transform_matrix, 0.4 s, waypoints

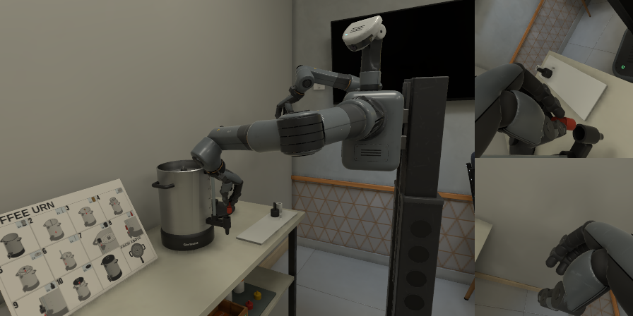R 400 -338 397, 1 -1 -100, 87 -50 1, 30, tips 16 23 124, 26 70 125, 6 70 125, -13 40 66. L 486 213 178, 21 -16 -96, 52 85 -2, 4, tips 17 -36 124, 24 -56 125, 6 -56 125, -13 -41 60. Base. Camera 116 1163 539, 33 -92 -20, -94 -33 -3
right matrix: 0.498 0.867 0.006 0.400 0.867 -0.498 -0.005 -0.338 -0.002 0.008 -1.000 0.397; gripper: 0.030; thumb: 0.016 0.023 0.124; index: 0.026 0.070 0.125; middle: 0.006 0.070 0.125; ring: -0.013 0.040 0.066
left matrix: -0.828 0.519 0.212 0.486 0.496 0.854 -0.156 0.213 -0.262 -0.024 -0.965 0.178; gripper: 0.004; thumb: 0.017 -0.036 0.124; index: 0.024 -0.056 0.125; middle: 0.006 -0.056 0.125; ring: -0.013 -0.041 0.060
base: 0.000 0.000 0.000

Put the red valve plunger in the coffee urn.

right matrix: 0.498 0.867 0.006 0.400 0.867 -0.498 -0.005 -0.338 -0.001 0.008 -1.000 0.397; gripper: 0.031; thumb: 0.017 0.023 0.123; middle: 0.006 0.069 0.125
left matrix: -0.827 0.519 0.214 0.495 0.498 0.855 -0.148 0.217 -0.260 -0.016 -0.965 0.169; gripper: 0.000; thumb: 0.018 -0.043 0.122; index: 0.024 -0.052 0.124; middle: 0.006 -0.052 0.124
